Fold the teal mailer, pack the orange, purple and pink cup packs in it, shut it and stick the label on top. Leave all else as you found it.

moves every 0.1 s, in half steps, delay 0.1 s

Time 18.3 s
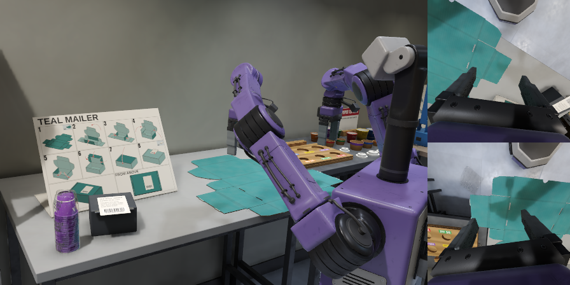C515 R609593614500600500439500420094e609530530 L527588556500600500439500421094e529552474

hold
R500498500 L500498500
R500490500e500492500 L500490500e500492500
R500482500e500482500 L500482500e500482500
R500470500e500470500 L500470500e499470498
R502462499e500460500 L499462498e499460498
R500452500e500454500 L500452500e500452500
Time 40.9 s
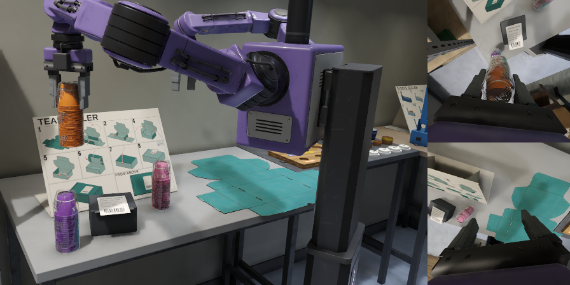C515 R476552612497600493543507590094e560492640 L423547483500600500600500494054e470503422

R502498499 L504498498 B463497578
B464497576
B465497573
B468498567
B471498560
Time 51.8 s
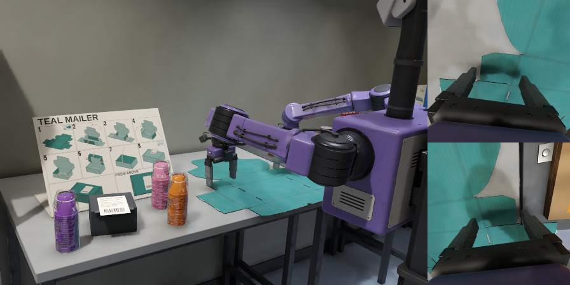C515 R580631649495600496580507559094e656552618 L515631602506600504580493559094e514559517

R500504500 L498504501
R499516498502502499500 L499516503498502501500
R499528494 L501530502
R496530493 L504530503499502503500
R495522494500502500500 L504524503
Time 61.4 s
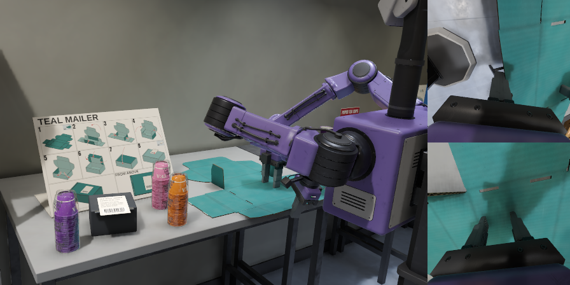C515 R561635610500600500558500419049e628531602 L572638554482595525476471593000e510552512

L472436541
L466444551
L461454560
L458468567
L455482570
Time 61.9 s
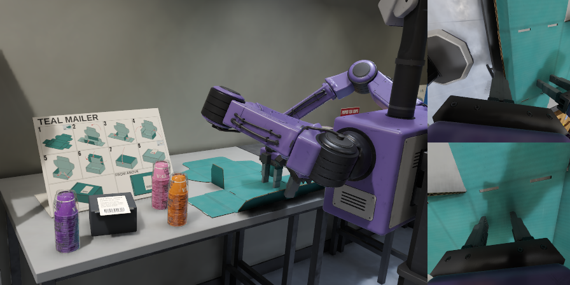C515 R560635610500600500558500419049e628531602 L567624561482595525476471593000e508545506

L454500568
L454514568
L456534563
L463544555
L474536538
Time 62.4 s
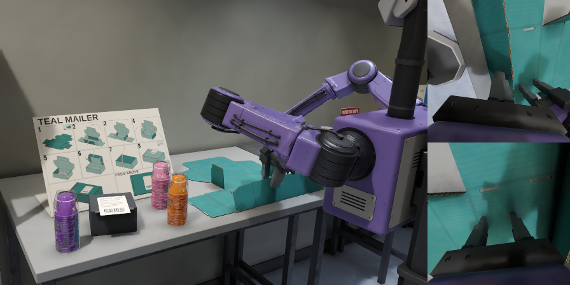C515 R560635610500600500558500419049e628531602 L557623575482595525476471593000e508547507

L490516516500500500500
L504492494497492495500
L515472472495482489500
L517450442489470483500
R500520500500500500500 L507436418487464480513
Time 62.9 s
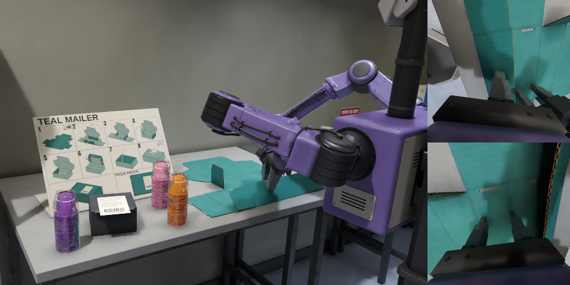C515 R560635610500600500558500419049e628531602 L556624577483596523471473592000e508548507

L479436407485460479500
R500514500500500500503 L453448407483462480527
R505490502 L421470417486472487500
R512462501503500501500 L402486427492486493516
R528424502 L404496439
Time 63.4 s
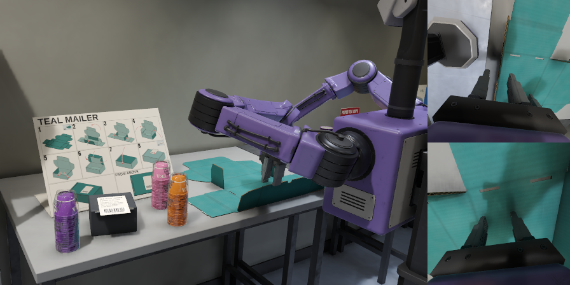C515 R561635610500600500558500419052e628531602 L550612558493599510444488582040e500546489

R547402496506500504504e572434488 L423496450
R576410490505500504500 L454498467
R601428487505500504500 L479500486
R617442483504500503500
R622452476505500502500 L500500500
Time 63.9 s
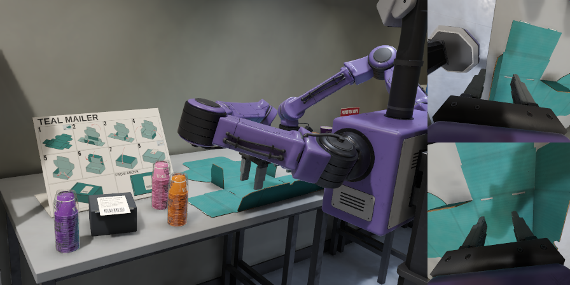C515 R573617609497600504558505419056e645517599 L535612548494599509442489581055e497548471

R622468462505500502500
R618484453e615474466
R602502450503500501500e595484470
R581510456503500501500e570492475
R550512470
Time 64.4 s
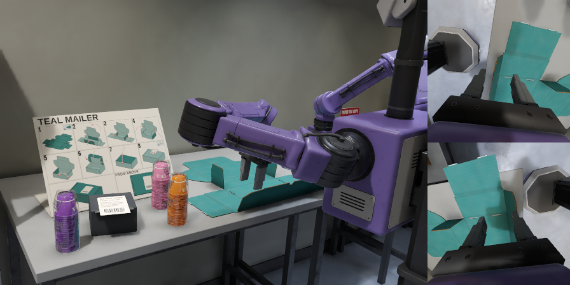C515 R599610602494600508558510419056e672509592 L535612548494599509442490581055e497548471

hold
hold
hold
hold
hold
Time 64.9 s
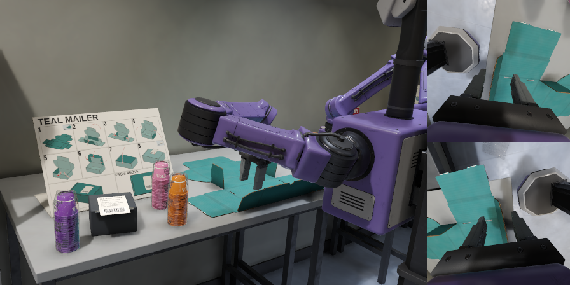C515 R606612598494599509558511419056e677508590 L535612548494599508442490581055e497547471

hold
hold
L501500497
L503500496
hold
hold
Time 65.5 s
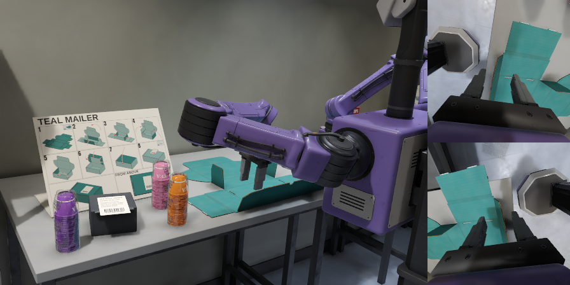C515 R606612598494599509558511419056e677508590 L535612548494599508442490581055e497547471

hold
R501514497 L499516498
R501532497503500501500 L499532498501500502500
R497556504510500506500 L496556505510500506500
R490570512517500511489 L492570511517500511488
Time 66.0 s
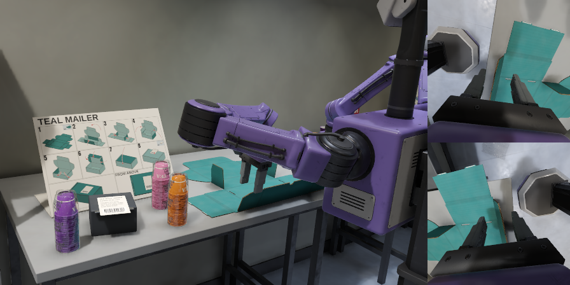C515 R606615598493599510558512419056e675508591 L535615548493599509442489581055e497548471

R493562508518500513500e428484487 L493562508520500512500
R496542502514500511460e442484483 L496542502516500510460
R496518502508500507460 L497520504510500506460
R494504510505500504486 L494506510505500504487
R494500510 L495502512
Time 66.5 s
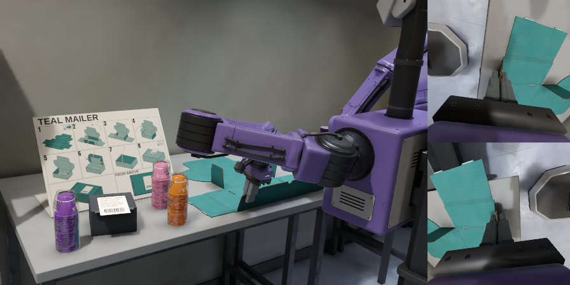C515 R604625599486597520556525421007e662505588 L534625549486597521444475579006e496553470

R494498510500496500500 L495498512498506501500
R490496512499476494500 L491496518493530504500
R484494517503454487500 L487492527487560509500
R473492518503428485500 L489492535482590514500
R468492516504412482500e521542550 L497490538480610517500
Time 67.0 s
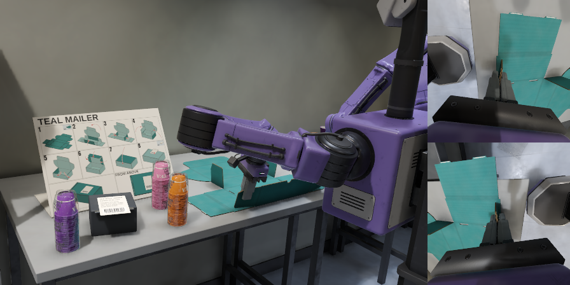C515 R602624602487597519570523433007e664507591 L532624553487597519465478591006e496552472

R460492509506400481500e514544549 L508492538481620521500
R456494502509394482500e505542545 L519494537484622522500
R453494492510394484500e496538536 L528496533486622521500
R454496485510394484500e487534531 L537498528486622521500
R455498478510394484500e481530528 L547500521484622522500
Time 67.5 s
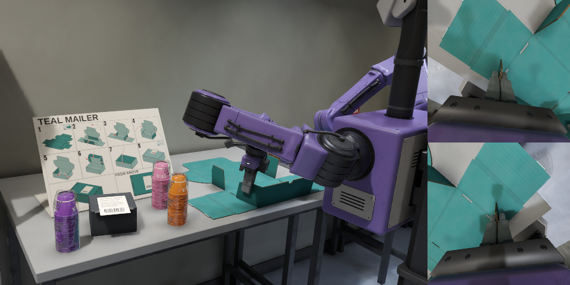C515 R594622603488598517599511505007e665515600 L534622561488598516555493583006e499545482

R457500473511394483500e476526523 L553502516485620523500
R462500465511398486500 L557504507486618521500
R468502460511404486500 L559506497486616521500
R476502461509416487500 L558508486487614518500
R482504464506432490500 L554510479486604516500
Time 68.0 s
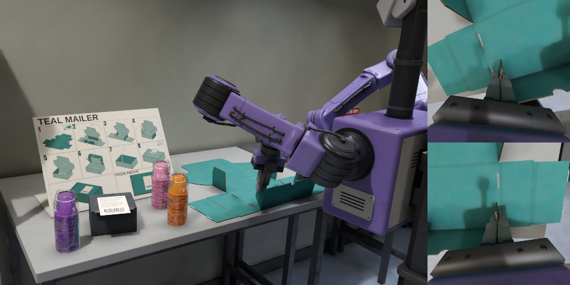C515 R585622596487598517566495575006e660520604 L546622563486598516599513505006e504538492

R490502471504456494500 L537508476491568509500
R496502475502468495500 L517504480497524504500
R494504471505454493500e488512508 L490500489505466493500
R491506464509430487500e484518513 L468496498511420486500
R493508461510414484500 L453496500515394481500
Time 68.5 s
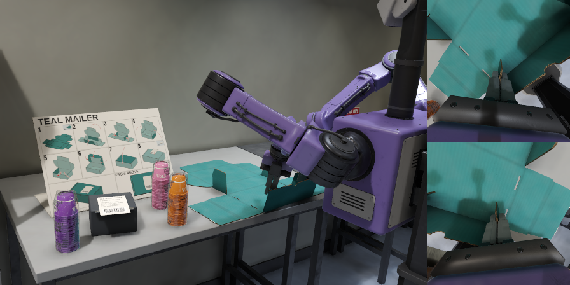C515 R583622590486598517531488594006e656522605 L551623559487598516597516480006e506535494

R497508463511416486500 L453496495514396484500
R499506476506444490500 L466498495511428490500
R500502491501480497500
R501498515494534505500
R503496537489580514510e518490495 L499502503500498500510
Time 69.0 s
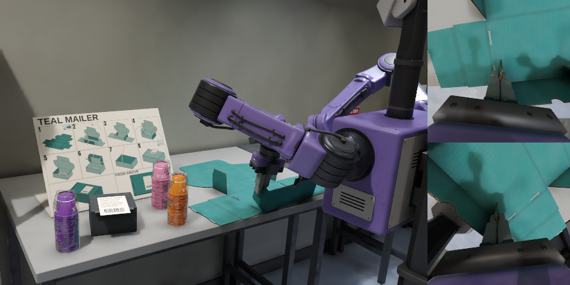C515 R583623584487598516488482598006e653524607 L544622558487598516593507537006e502539488

R511496548487608518500 L498504501502496499500
R517496547485616519530 L496502497501488497530
R523490540486608516500 L488494490504464494500
R524478530486592512500e536480486 L480480483505444488500
R523454515488558506500e549482486 L483454480503452489500
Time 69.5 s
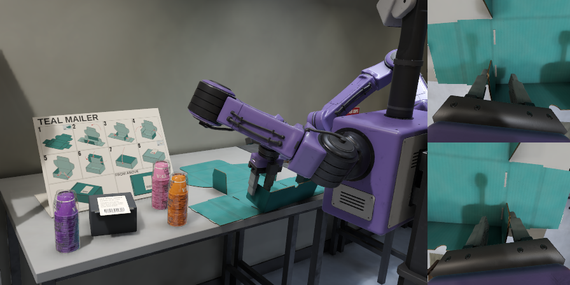C515 R586622594487598516564496577047e658521605 L542622558487598515587504550046e502540487

R522432504491528500513e558484486 L492432480500474491513
R525422514492506497500 L483422480494492492500
R530428536491500496523 L459430481493500490523
R531462578488498495500 L416462485493502490500
R532500612488498495512 L381500491493502490512
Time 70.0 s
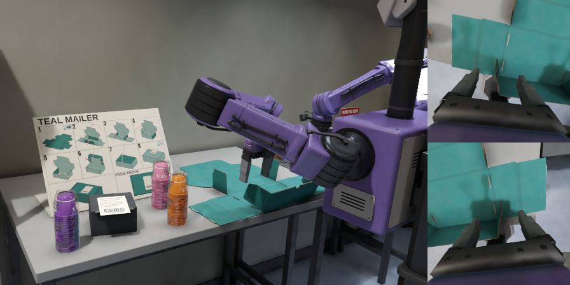C515 R592607599489599510577502563083e672519602 L536607553492599512577498564082e501538476

R532538632487498493500 L364536498493500490500
R528558634490498494500 L364558502491500491500
R526578621490498494500 L377578502491500491500
R521590602491498496500 L397590501493500490500
R512594568491498496500e474556533 L431596502494500492500
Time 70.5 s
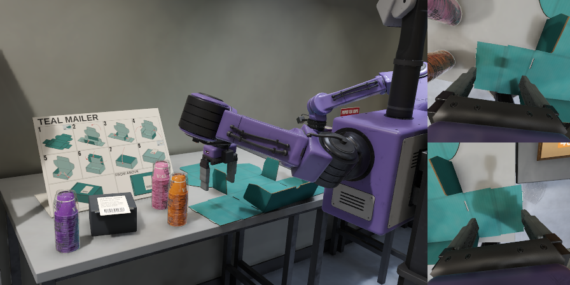C515 R598618626493600500577505563094e678530609 L508618552501600506577495564094e498544467

R506588538494498496500 L462588501495500496500
R503560514 L486560503
L496528502500502500500
R500506500 L500506500
hold
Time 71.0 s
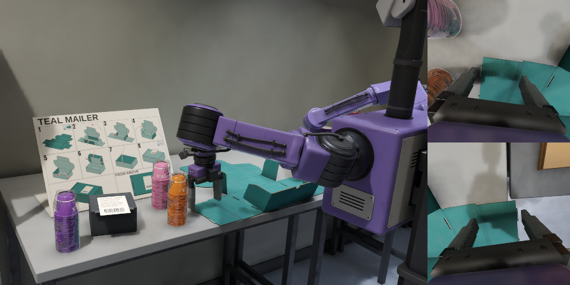C515 R599632633495600496577506564094e673539614 L501632553505600504577494563094e496551471

hold
R501510502 L500510504
R503516501500502500500 L501516506
R502518499 L504518507
R496514497 L505514506
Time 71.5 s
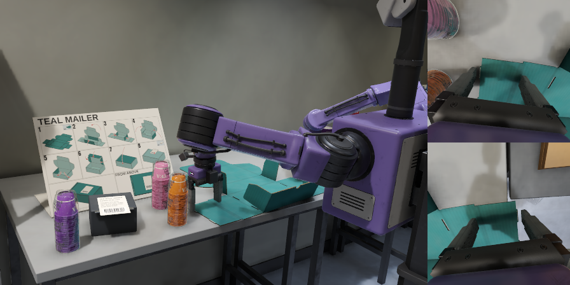C515 R599634633495600496577506563094e673539614 L501634553505600504577494563094e496551471

R493508495 L508508507
R489502492 L510504506
R489500492 L511502508
R489500492 L511500508
R489498492
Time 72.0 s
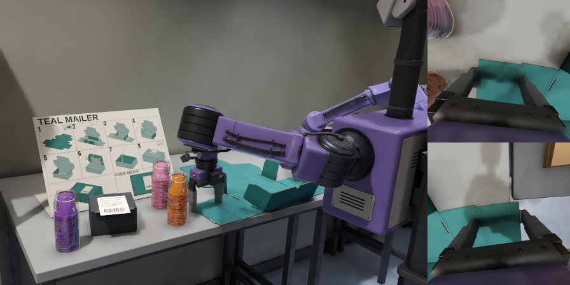C515 R598635633496600497577505563094e671540615 L502635554504600503577495564094e496551473

R491496491 L511496508
R491488491 L513490507
R490478489 L513480507
R487468488 L515470508
R484462486 L517462511
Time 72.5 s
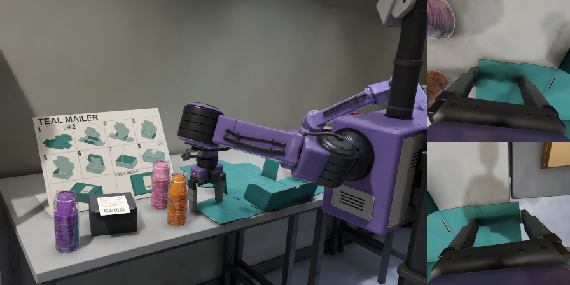C515 R598633633497600498577504563094e671538614 L502633554503600502577496564094e497551474

R480460483 L521458514
R477460481 L524458517
R472462476 L529460521
R467464474 L533464526
R462470470 L537470528
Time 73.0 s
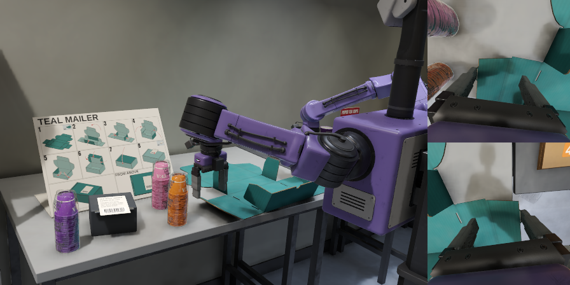C515 R595623631498600498578503563094e670534612 L505623556502600502577497564094e498547474

R466480473 L533480526
R495504496 L506504504
R531524525e536528509 L471526479
R548540536494500505500 L455540465505500493500
R541546531495500507500 L460546466507500492500
